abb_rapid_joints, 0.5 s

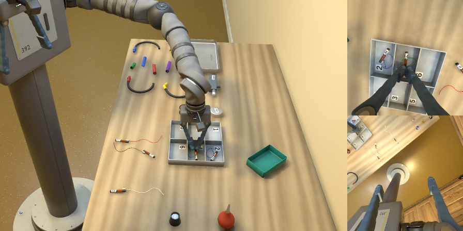R joints 129 52 -83 119 -103 141 -160, 330 -220 457, 0 0 -100, 1 -100 0, 124. L joints 84 18 -103 62 -115 83 -41, 666 118 30, 8 -2 -100, -88 -47 -6, 0. Camera 1041 -730 944, -37 67 -64, 86 50 3
T_ROB_R: MoveAbsJ [129.3,52.2,-83.1,118.6,-102.9,140.7,-159.6], vmax, fine, tool0;
T_ROB_R: g_MoveTo 124.0;
T_ROB_L: MoveAbsJ [83.5,17.8,-102.8,61.7,-114.9,83.0,-40.6], vmax, fine, tool0;
T_ROB_L: g_MoveTo 0.0;

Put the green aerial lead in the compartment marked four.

T_ROB_L: g_MoveTo 13.0;
